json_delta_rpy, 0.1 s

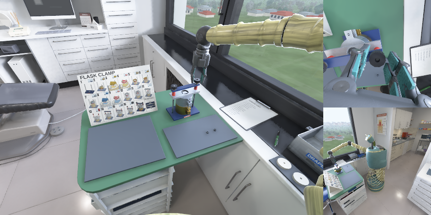R 872 -284 233, 0 0 -100, -17 -99 0, 44. Base. Head -5 40. Camera 135 -9 653, 76 -7 -64, -9 -100 0

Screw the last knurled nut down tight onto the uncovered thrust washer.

{"arm": {"rotation": {"roll": 0.0, "pitch": 0.0, "yaw": -0.9}}}
